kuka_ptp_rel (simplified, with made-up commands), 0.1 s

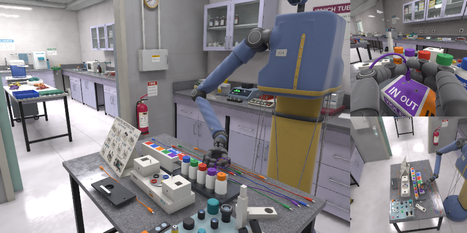R joints 16 47 -75 102 42 -2 132, 696 -140 115, 89 45 -5, 45 -89 -4, 1, tips 0 -15 159, 15 4 160, -15 14 161. Torso joints 917. Base. Camera 1671 472 690, -71 -65 -27, -67 74 -1

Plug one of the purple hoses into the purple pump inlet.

PTP_REL {A1 -0.01, A2 -0.55, A3 0.04, A4 -0.43, A5 -0.05, A6 0.03, A7 -0.17}
GRIP(0.0)
